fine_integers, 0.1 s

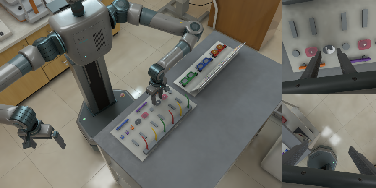R 503 -469 266, 0 1 -100, -64 -77 0, 128. L 497 161 42, 0 0 -100, 17 -99 0, 49. Base. Camera 1179 -359 1316, -50 30 -81, 59 80 -7
50253,-46897,26582,-29468,10732,36,12800,49693,16071,4249,31265,2673,-29,4874,0,0,0

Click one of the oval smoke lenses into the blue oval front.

50254,-46876,26592,-29468,10733,39,12800,49669,16049,3075,31255,2659,-70,4874,0,7,4
